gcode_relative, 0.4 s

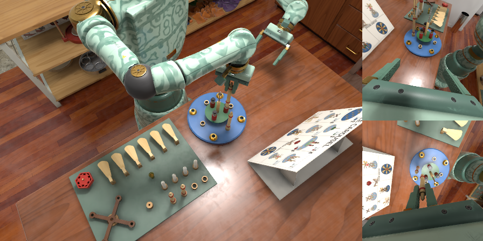R 482 -44 1048, -1 0 -100, -97 -25 1, 16. L 454 255 944, -6 -77 -63, -100 9 0, 110. Base. Camera 716 -517 1765, -35 33 -88, 75 66 -5

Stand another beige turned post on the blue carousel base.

T1 G91 G1 X-22.6 Y76.5 Z-75.0 A0.0 B0.0 C0.0 S0.0
